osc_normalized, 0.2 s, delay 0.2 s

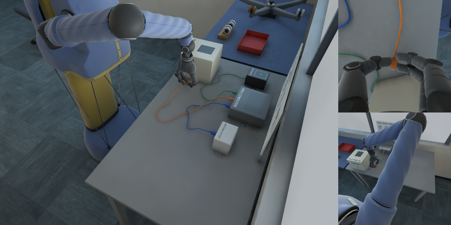R 608 144 45, -1 6 -100, -98 18 2, 8, tips 0 -18 158, 15 11 159, -15 14 160. Base. Camera 1153 -809 976, -39 55 -73, 82 57 -1

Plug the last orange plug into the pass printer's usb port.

[-0.325, 0.094, 0.043, 0.000, 0.001, -0.329, 1.00, 0.000, 0.009, -0.004, 0.000, -0.008, 0.003, 0.000, -0.007, 0.001, 0.000, 0.000, 0.000]
